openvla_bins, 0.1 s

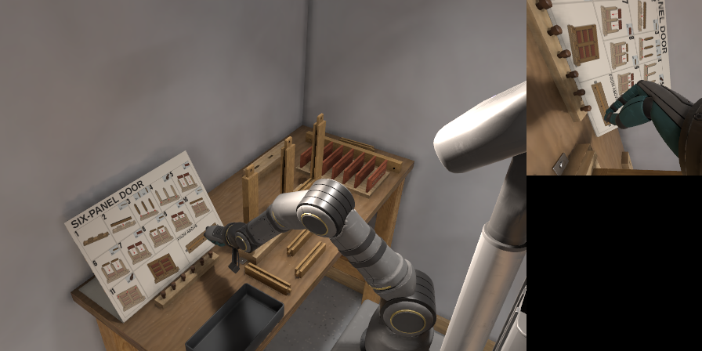R -131 191 1295, -1 41 91, -89 -43 18, 0, tips 12 34 104, 15 43 105, 6 37 57. Base. Camera 979, 0 -83 -56

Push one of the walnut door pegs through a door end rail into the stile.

125 128 131 131 126 119 18 128 124 128 127 133 128 128 128 129 128 128 128
